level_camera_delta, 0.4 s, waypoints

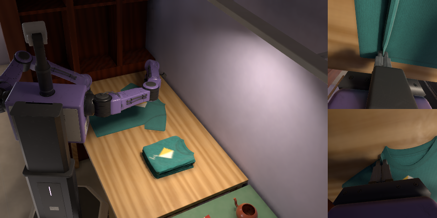R 14 1324 1739, 0 100 0, 46 0 -89, 6. L -372 1324 1539, 0 100 0, 46 0 -89, 4. Base. Camera 2119, 5 64 77, 100 -8 0

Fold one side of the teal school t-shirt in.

R501497500500500500499 L500497500500500500496 B500500500
